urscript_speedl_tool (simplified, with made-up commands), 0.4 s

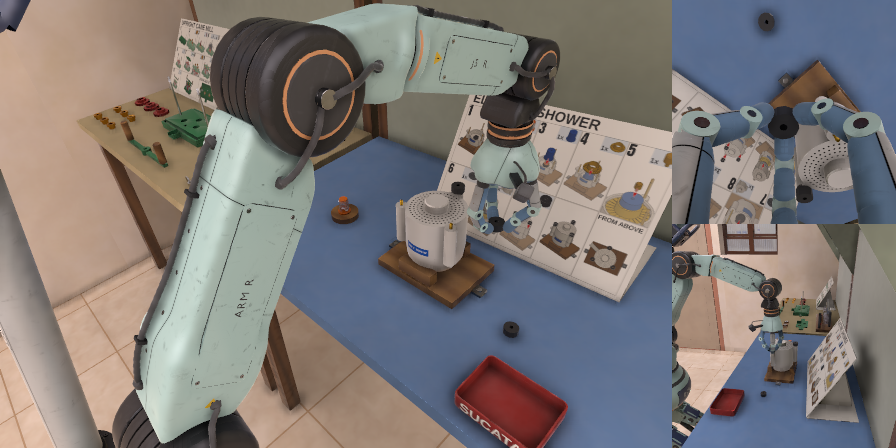R 210 462 582, -1 100 0, -85 0 53, 19, tips 0 -18 145, 15 8 145, -15 9 145. Camera 658, -6 60 80, 99 11 0

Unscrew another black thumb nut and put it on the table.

speedl(in_tool([0.007, -0.135, 0.111, 0.00, 0.00, 1.87]), a=5)
rq_move(247)
set_thumb([0.000, 0.000, 0.000])
set_index([0.000, 0.000, 0.000])
set_middle([0.000, 0.000, 0.000])
